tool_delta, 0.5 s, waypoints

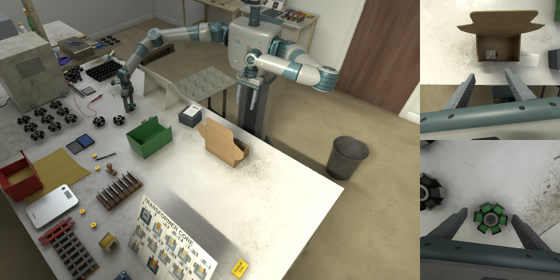R -591 1206 1559, -8 100 1, 4 -1 100, 110. L 183 895 1165, -8 99 -12, -82 0 57, 75. Base. Camera 2015, 0 71 71, 100 1 0

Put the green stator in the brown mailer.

R500501509500500501478 L499500500500500500500 B500500500
